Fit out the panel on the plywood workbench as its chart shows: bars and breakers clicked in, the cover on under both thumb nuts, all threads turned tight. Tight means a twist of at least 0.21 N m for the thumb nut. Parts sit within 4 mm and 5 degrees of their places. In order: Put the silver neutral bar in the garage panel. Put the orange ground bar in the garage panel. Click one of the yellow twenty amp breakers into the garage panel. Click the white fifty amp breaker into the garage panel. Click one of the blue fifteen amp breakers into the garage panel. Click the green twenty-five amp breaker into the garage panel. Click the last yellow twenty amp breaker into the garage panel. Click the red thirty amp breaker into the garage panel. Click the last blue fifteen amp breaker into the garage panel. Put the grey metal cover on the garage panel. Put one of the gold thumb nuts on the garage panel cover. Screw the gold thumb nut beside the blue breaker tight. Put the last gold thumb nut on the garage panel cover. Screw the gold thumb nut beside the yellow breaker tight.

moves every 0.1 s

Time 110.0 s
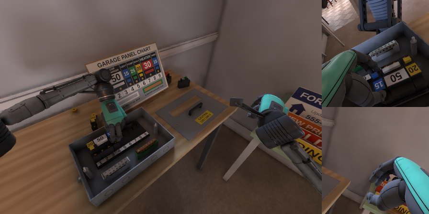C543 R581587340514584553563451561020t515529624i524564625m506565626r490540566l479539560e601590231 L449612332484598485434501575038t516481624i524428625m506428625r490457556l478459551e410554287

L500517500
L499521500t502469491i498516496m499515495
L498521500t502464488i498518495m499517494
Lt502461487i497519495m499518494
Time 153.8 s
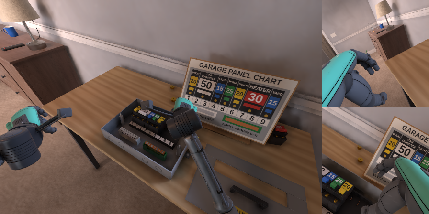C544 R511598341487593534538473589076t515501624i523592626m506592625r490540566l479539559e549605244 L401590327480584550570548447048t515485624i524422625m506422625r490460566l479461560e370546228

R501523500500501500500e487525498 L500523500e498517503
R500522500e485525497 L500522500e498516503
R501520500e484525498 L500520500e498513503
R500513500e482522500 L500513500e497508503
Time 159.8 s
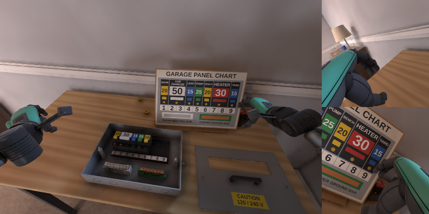C542 R586602352493594534513467594076t515501624i523592626m506592625r490540566l479539559e610581232 L400588330480584551570549448048t515485624i524422625m506422625r490460566l479461560e373561226

R558510522492491496500
R546512530490490497500
R536514535488489498500e503482546
R525515538486488498500e484505556
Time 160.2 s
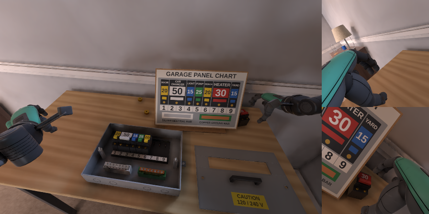C542 R604607363493598519498481598076t515501624i523592626m506592625r490540566l479539559e617568244 L400588330480584551570549448048t515485624i524422625m506422625r490460566l479461560e373561226

R509516541485485499500e467516568
R495516539485485499500e463508569
R488512530489488499500
R490507517493493499500
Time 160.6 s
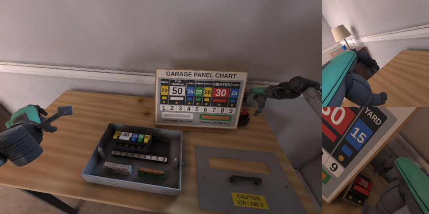C542 R603612375492600500480499598076t515501624i523592626m506592625r490540566l479539559e604571268 L400588330480584551570548448048t515485624i524422625m506422625r490460566l479461560e374561225

R494503507
hold
hold
hold
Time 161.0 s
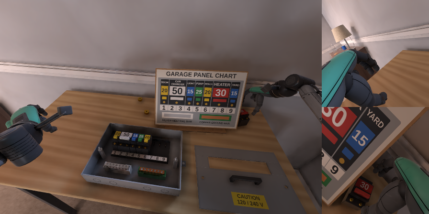C542 R602612377492600498479500598076t515501624i523592626m506592625r490540566l479539559e602571272 L400587330480584551570549448048t515485624i524422625m506422625r490460566l479461560e373561226

hold
hold
hold
R500500500500499500500
hold
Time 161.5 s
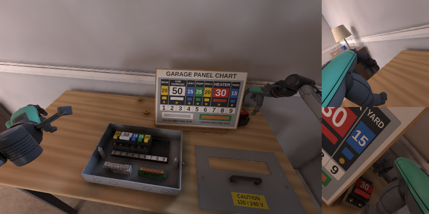C542 R602612377492600498478500598076t515501624i523592626m506592625r490540566l479539559e602571272 L400588330480584551570548448048t515485624i524422625m506422625r490460566l479461560e373561226

hold
hold
R497515500t500505500i500497500m500496500
R495528501500501499500t500511500i500491500m500490500
R495531501t500513500i500489500m500488500
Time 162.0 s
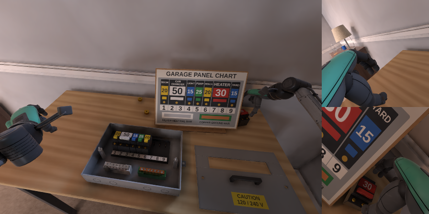C542 R601617377492600498478500598067t515506624i523588626m506588626r490540566l479539559e601572272 L400588330480584551570549448048t515485624i524422625m506422625r490460566l479461560e373561226

R498521501t500512500i500489500m500488500
R500512500t500510500i500489500m500488500
R500505500t500509500i500489500m500493500
Rt500497500i500494500m500495500
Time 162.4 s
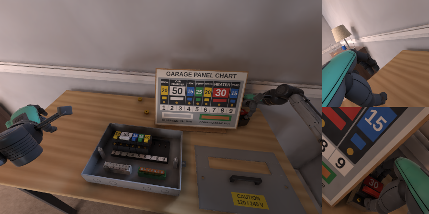C542 R601622377493600498479500598041t515518625i523574626m506574626r490540566l479539559e599574272 L400588330480584551570548448048t515485624i524422625m506422625r490460566l479461560e373561226

R500502501t500499500i500499500m500498500
Rt501511498i500495499m500494498r500500499l500500499
Rt502524495i499490498m500491497r500500497l500500497
Rt502530492i499486496m500488496
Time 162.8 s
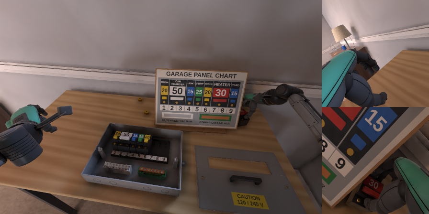C542 R601622377493600498479500598039t516518624i524572626m506572625r490540565l479539558e599574272 L400588330480584551570548448048t515485624i524422625m506422625r490460566l479461560e373561226

Rr500500497l501501497
Rt502530492i498484496m499486496r500500497
Rr500500497l501501498
R501500500r500500497l500500498
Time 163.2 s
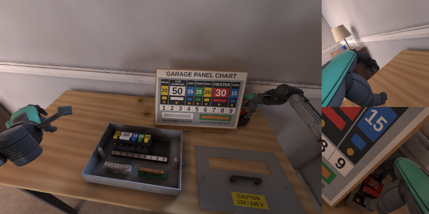C542 R601622377493600498479500598038t516519624i523572625m506572625r490540561l479540555e599574272 L400588330480584551570548448048t515485624i524422625m506422625r490460566l479461560e373561226

R501496499
R503491496501500500500r500501497l500500498
R508485485504502498500
R512483472507503495500
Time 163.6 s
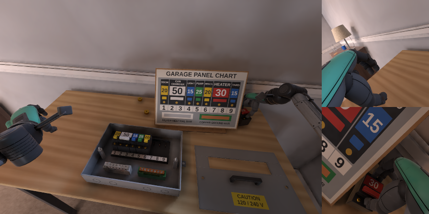C542 R602619375494600500480499598038t516518624i523572625m506572625r490541558l479540552e602574268 L400588330480584551570548448048t515485624i524422625m506422625r490460566l479461560e373561225

R511481462510504493500i499485496r499501499l500501499e539489444
R507482458511505494500e539479440
R498483457511505495500e533473442
R483484459510504497500r500501499l500501499e518487447
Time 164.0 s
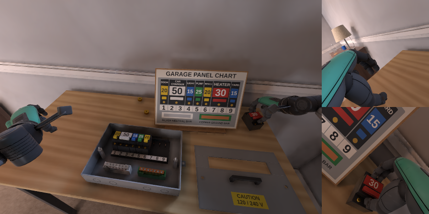C542 R606612360504599515486486598038t516518624i523572625m506572625r490542557l478541551e616568246 L400587330480584551570549448048t515485624i524422625m506422625r490460566l479461560e373561226

R472483460510504498500e503507451
R462484464509505499500
R454485469508506500500
R446487476506505502500
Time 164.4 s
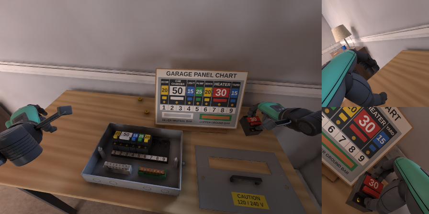C542 R592605346507596527492473596038t516518624i523572625m506572625r490542556l478542551e615574229 L400587330480584551570548448048t515485624i524422625m506422625r490460566l479461560e373560226

R442491481505504503500
R440493487503504504500
R440493491501504504500
R440493493499503505500
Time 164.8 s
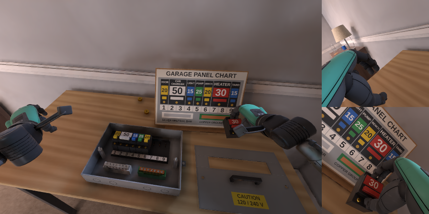C542 R569602340505595531499469595038t516518624i523572625m506572625r490542556l478542551e607584229 L400587330480584551570549448048t515485624i524422625m506422625r490460566l479461560e373560226

R439494493498503505500
R439495493497503505500t501530491r500501500
R439495493495503504500
R439496493493502504500
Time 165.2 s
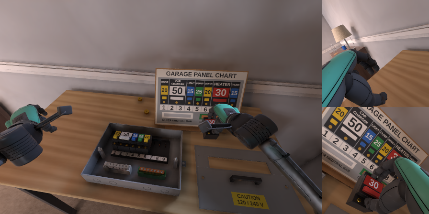C542 R547600338501596529504471596038t515519624i523572625m506572625r490543556l478542551e595594241 L400587330480584551570549448048t515485624i524422625m506422625r490460566l479461560e373560226

R439498493492503504500
R439502494491503505500
R439505494490503504500
R440509494489502504500
